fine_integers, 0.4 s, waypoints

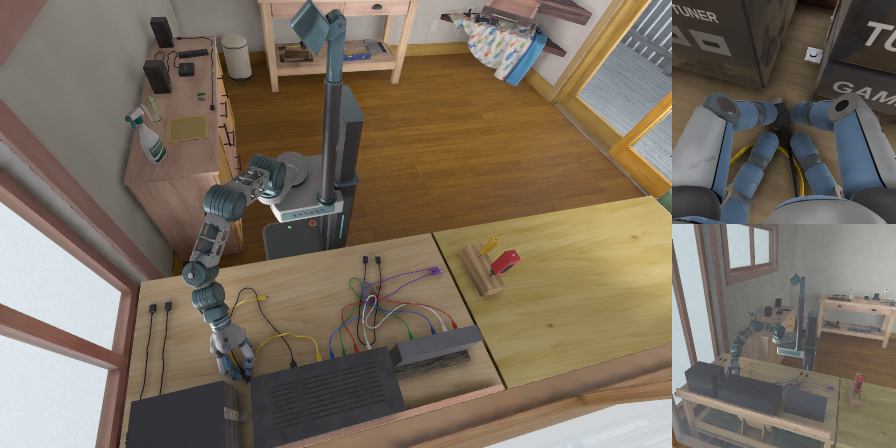R 352 735 28, -18 72 -67, 80 -29 -53, 27, tips 0 -23 158, 23 0 157, 0 23 157, -22 0 156. Base. Camera 180 956 1083, -20 -54 -82, -96 26 7
35156,73535,2809,-20150,-11431,-2795,2678,0,-2276,15758,2259,0,15737,0,2301,15729,-2151,0,15641,0,0,0

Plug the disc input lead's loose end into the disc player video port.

35233,73537,2141,-20181,-11413,-2808,1140,0,-1382,15755,1387,0,15732,0,1608,15728,-1710,0,15714,1,0,3
